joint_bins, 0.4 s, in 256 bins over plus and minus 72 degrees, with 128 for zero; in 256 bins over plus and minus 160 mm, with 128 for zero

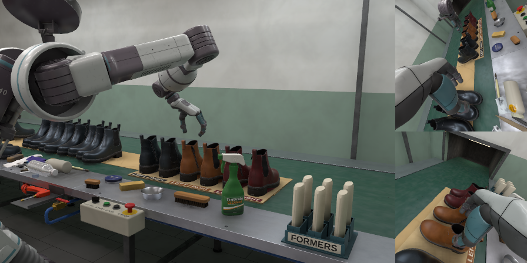R joints 136 22 -117 100 73 -93 157, 784 -67 984, 26 8 -96, 27 -96 -1, 71, tips 21 12 153, 30 103 154, 6 104 154. L joints 117 116 -81 128 108 -57 -44, 444 539 1062, 20 17 -96, -67 74 -1, 60, tips 21 -17 153, 30 -98 155, 6 -98 154. Torso joints 424. Base. Camera -403 -1236 1253, 71 68 -16, 69 -72 1

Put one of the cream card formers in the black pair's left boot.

128 129 128 128 128 128 128 145 128 131 128 128 126 128 128 126 128 128 128 128 128 128 128 128 129 128 128 128 128 128 128 128 128 128 128 128 128 128
